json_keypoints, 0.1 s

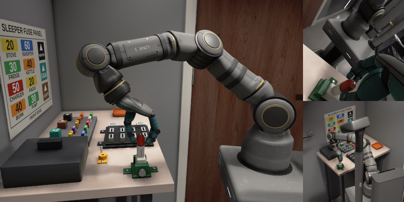R 409 153 970, 1 0 -100, -99 -15 -1, 25, tips 12 21 104, 20 58 105, 5 58 105. Base. Camera 314 629 1188, 14 -96 -24, -99 -15 2
{"arm": {"points": [408.6, 153.2, 1089.9, 431.5, 156.1, 970.0, 387.0, 149.4, 969.8], "thumb": [12.2, 20.5, 104.3], "index": [20.3, 57.9, 105.4], "middle": [5.5, 58.2, 105.4]}, "base": [0.0, 0.0, 0.000]}

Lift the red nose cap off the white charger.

{"arm": {"points": [410.1, 151.0, 1088.9, 431.6, 143.7, 968.9, 388.5, 157.0, 968.9], "thumb": [11.5, 20.9, 104.3], "index": [20.3, 58.0, 105.4], "middle": [5.4, 58.7, 105.4]}, "base": [0.0, -0.1, 0.000]}
